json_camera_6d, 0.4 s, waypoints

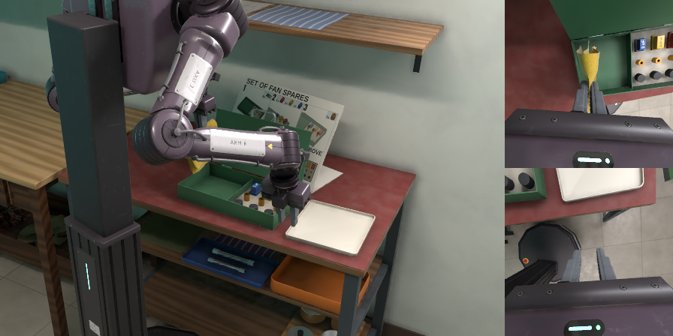R 89 128 1423, 9 76 65, 87 25 -42, 24. L -155 -118 1745, 8 82 56, 73 34 -60, 4. Base. Camera 1702, 3 -89 -46
{"right": {"position": [0.089, 0.128, 1.423], "rotation": [0.486, -0.601, 0.634, 0.869, 0.255, -0.424], "gripper": 0.024}, "left": {"position": [-0.155, -0.118, 1.745], "rotation": [0.683, -0.453, 0.572, 0.726, 0.339, -0.599], "gripper": 0.004}, "base": [0.000, 0.000, 0.000]}

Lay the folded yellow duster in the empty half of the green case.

{"right": {"position": [0.089, 0.128, 1.423], "rotation": [0.486, -0.601, 0.634, 0.869, 0.255, -0.424], "gripper": 0.024}, "left": {"position": [-0.077, -0.071, 1.713], "rotation": [0.494, -0.536, 0.685, 0.868, 0.253, -0.428], "gripper": 0.005}, "base": [0.000, 0.000, 0.000]}
